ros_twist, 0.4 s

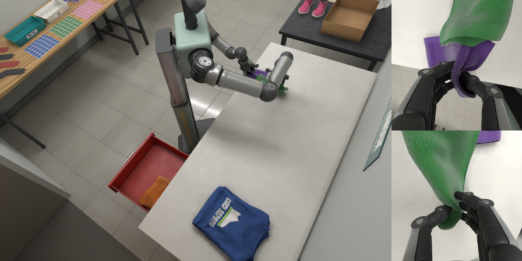R 561 -52 917, 12 21 -97, 58 78 24, 9, tips 0 -17 144, 23 4 146, 0 10 146, -23 6 145. L 395 89 916, 30 12 -95, -61 -74 -29, 13, tips 0 18 144, 23 -6 146, 0 -12 146, -23 -6 146. Base. Camera 82 -1178 2266, -7 54 -84, 99 -9 -14

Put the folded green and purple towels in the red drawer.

right_twist: {linear: {x: 0.005, y: 0.005, z: 0.018}, angular: {x: 0.00, y: 0.00, z: -0.02}}
right_gripper: {position: 0.000}
right_thumb: {thumb_x: 0.000, thumb_y: 0.000, thumb_z: 0.000}
right_index: {index_x: 0.000, index_y: 0.000, index_z: 0.000}
right_middle: {middle_x: 0.000, middle_y: 0.000, middle_z: 0.000}
right_ring: {ring_x: 0.000, ring_y: 0.000, ring_z: 0.000}
left_twist: {linear: {x: 0.006, y: 0.006, z: 0.018}, angular: {x: -0.01, y: 0.00, z: 0.01}}
left_gripper: {position: 0.000}
left_thumb: {thumb_x: 0.000, thumb_y: 0.000, thumb_z: 0.000}
left_index: {index_x: 0.000, index_y: 0.000, index_z: 0.000}
left_middle: {middle_x: 0.000, middle_y: 0.000, middle_z: 0.000}
left_ring: {ring_x: 0.000, ring_y: 0.000, ring_z: 0.000}
cmd_vel: {linear: {x: 0.000, y: 0.000}, angular: {z: 0.000}}
